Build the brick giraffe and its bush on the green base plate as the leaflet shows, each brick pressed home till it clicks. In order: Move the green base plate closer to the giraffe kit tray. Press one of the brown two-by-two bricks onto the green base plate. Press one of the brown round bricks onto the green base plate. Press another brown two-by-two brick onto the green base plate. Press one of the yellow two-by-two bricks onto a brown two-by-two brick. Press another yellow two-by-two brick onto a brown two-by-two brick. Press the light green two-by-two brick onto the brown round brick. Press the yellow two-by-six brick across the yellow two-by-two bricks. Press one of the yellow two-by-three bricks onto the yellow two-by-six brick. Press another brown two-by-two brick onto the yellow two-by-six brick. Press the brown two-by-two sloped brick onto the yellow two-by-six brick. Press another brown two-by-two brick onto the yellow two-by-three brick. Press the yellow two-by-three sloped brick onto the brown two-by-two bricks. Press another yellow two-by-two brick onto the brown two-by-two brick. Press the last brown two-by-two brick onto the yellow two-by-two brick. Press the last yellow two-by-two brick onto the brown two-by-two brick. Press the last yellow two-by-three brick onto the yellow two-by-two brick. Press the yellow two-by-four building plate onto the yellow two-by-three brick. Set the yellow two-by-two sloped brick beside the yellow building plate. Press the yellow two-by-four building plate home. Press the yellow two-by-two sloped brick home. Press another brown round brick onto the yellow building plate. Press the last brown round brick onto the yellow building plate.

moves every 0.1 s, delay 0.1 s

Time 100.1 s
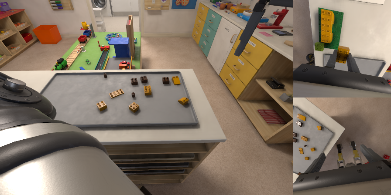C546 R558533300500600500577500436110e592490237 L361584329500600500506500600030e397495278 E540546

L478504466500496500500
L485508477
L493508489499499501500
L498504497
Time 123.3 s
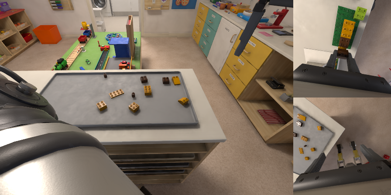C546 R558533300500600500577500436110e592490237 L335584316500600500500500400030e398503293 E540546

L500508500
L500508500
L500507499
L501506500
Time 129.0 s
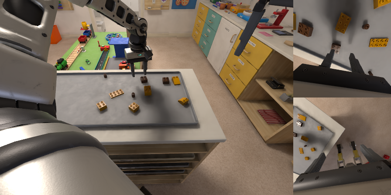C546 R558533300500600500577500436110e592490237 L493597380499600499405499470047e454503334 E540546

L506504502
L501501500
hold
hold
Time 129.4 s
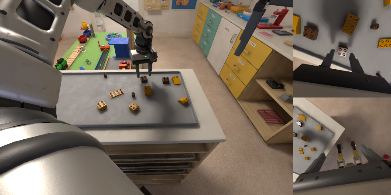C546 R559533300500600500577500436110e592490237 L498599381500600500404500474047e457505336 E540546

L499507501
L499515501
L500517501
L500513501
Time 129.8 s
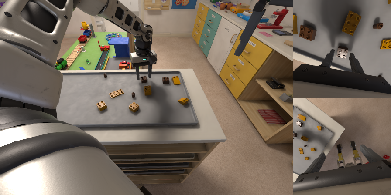C546 R559533300500600500577500436110e592490237 L497603382500600500404500473047e458507336 E540546

L500507500
hold
hold
L500500500500499500460
L500500500500499500460
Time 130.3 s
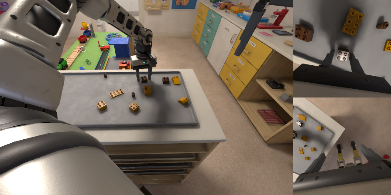C546 R559533300500600500577500436110e592490237 L497606382500600500404500473047e459509337 E540546

L500500500500500500460
L500500500500500500490
L500500500500500500490
L500500500500500500490
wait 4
L500487500
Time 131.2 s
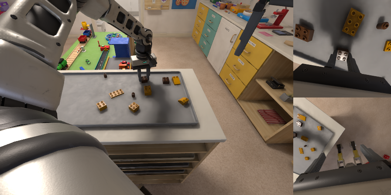C546 R559533300500600500577500436110e592490237 L497606382500600500404500473030e459509337 E540546

L497474499
L483472493500501500500
L467478486499502500500
L457485481499502500500
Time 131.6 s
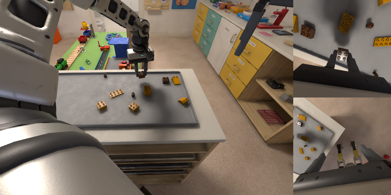C546 R558533300500600500577500436110e592490237 L492596380500600501403500474030e454503335 E540546

L452491478500503501500
L451494477500503501500
L451494478499503501500
L450493478499503501500
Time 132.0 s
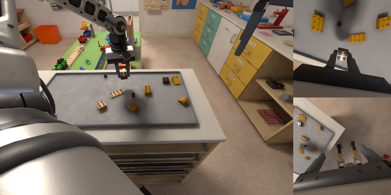C546 R559533300500600500577500436110e592490237 L472592370501600500402501478030e434497326 E540546

L450493477500503500500
L450494477500503500500
L450493478
L450493478499502501500
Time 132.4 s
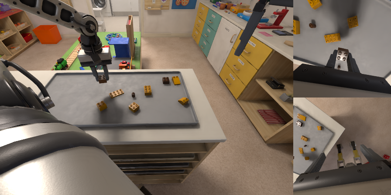C546 R559533300500600500577500436110e592490237 L451589360501600500402501482030e416495313 E540546

L449493478500503501500
L448492478500503501500
L449492478500503501500
L450492478500502501500
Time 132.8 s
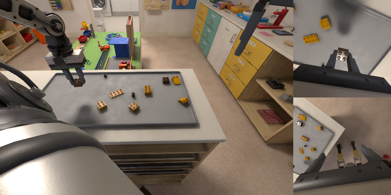C546 R559533300500600500577500436110e592490237 L429586350501600500401501487030e409489297 E540546

L450493479500502501500
L450493479499503501500
L451493478499503500500
L451492478500503500500
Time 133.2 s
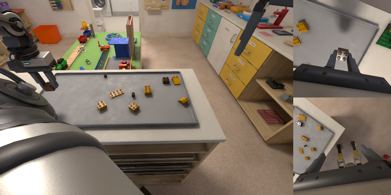C546 R559533300500600500577500436110e592490237 L407583340501600500400501491030e404486283 E540546

L450493478500503501500
L450494478500503501500
L451495478500503501500
L451496477499503500500
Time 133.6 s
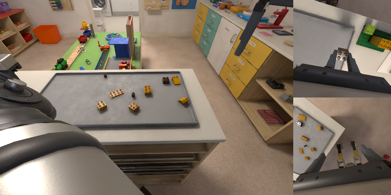C546 R559533300500600500577500436110e592490237 L385580330500600500400500495030e401488271 E540546

L451497478499503500500
L451498479500502501500
L454500479500502501500
L463505483500502500500
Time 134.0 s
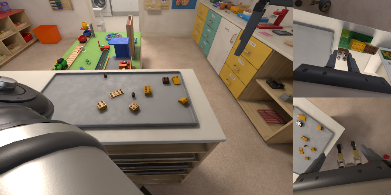C546 R559533300500600500577500436110e592490237 L364579320500600500400500499030e397493264 E540546

L474509489500502500500
L486507495
L496504498
hold
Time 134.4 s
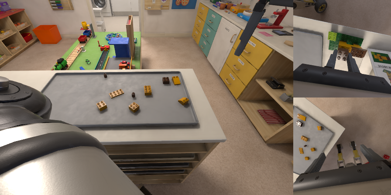C546 R559533300500600500577500436110e592490237 L354582316501600500400501501030e394499263 E540546

L501501500
hold
hold
L500502501499500501500
L501504501
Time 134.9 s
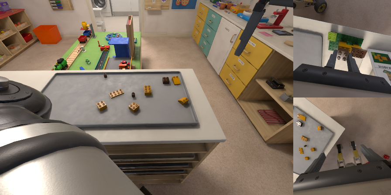C546 R559533300500600500577500436110e592490237 L354582316500600500400500501030e394499263 E540546

L501505501
L500505500e498505498
L500504500
L500504500
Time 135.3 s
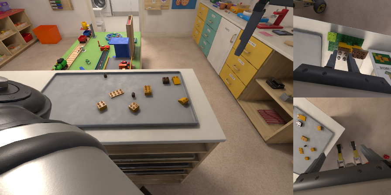C546 R559533300500600500577500436110e592490237 L354584316500600499400500501030e394500263 E540546

L500504500
L500505500
L500510500
L500515500
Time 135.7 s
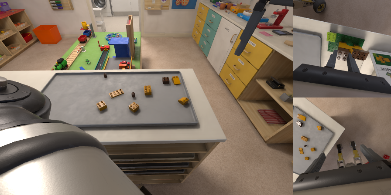C546 R558532300500600500577500436110e592490237 L354586316500600499400500501030e393501263 E540546

L500513500
hold
L500507500
L500501500
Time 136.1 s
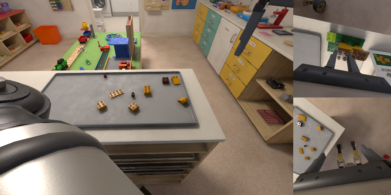C545 R558533300499600500577501436110e591490237 L354586316499600500400499501030e393501264 E540546

L500500500
hold
hold
hold
L500500500500500500514
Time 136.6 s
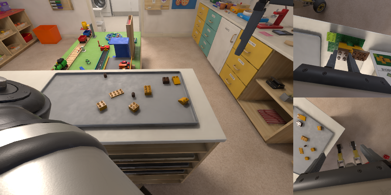C546 R559532300500600500577500436110e592490237 L354586316500600500400500501030e393501263 E540546

hold
hold
hold
L500493500
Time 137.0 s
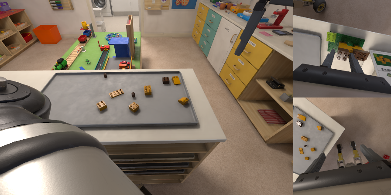C546 R558532300500600500577500436110e592490237 L354586316500600500400500501044e393501263 E540546

L500480500
L510475503
L528480510500499500500
L542489515500498500497
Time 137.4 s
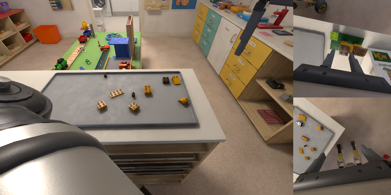C546 R559532300500600500577500436110e592490237 L358579317500600500400500500044e395497262 E540546

L549496517
L540500514500499500500e504493501
L520501507e493510493
L504501502500500499500e488521487
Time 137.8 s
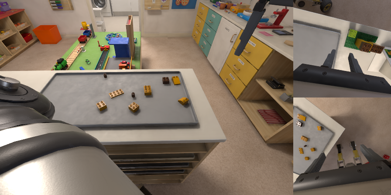C546 R558533300500600500577500436110e591490237 L375577323499600499400499499041e399490263 E540546

Le487524487
Le488525487
Le489526489
Le490528490
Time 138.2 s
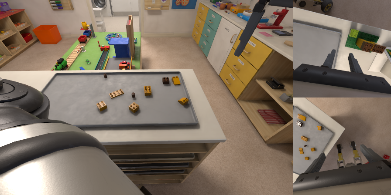C546 R558533300500600500577500436110e592490237 L376577323500600499400500499041e394500258 E540546

Le491528492
Le492529493
Le493529495
L514501505e495521500
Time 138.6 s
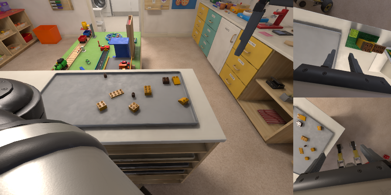C546 R559533300500600500577500436110e592490237 L376577323500600499400500498041e390512254 E540546

L536503513500499500500e497508507
L549504517500498500500e498500515
L552505518500498500500e498499520
L552506518e498500524
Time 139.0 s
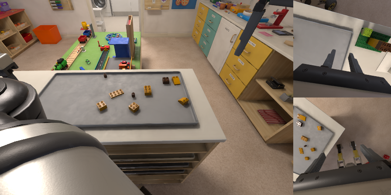C546 R558533300500600500577500436110e592490237 L391578329499600499400499497041e388517256 E540546

L552506518500498499500e499500529
L552506518e501496533
L552507518500498500500
L552507518
